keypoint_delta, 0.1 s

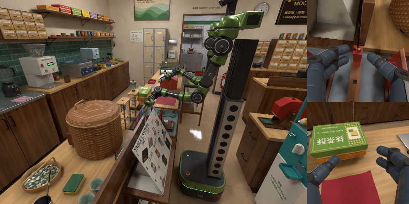R 90 472 1619, -74 53 42, 41 -14 90, 65, tips 0 -42 145, 12 41 146, -12 41 146. L -37 592 1018, -10 64 -76, -98 4 17, 32, tips 0 25 145, 12 -23 147, -12 -24 146. Base. Camera 1611, 1 42 91, 100 -1 0

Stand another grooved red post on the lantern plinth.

R500500500498501496502500504t500500500i500500500m500500500 L499512490507500499491501502t500496500i500505500m500505500 B500500500
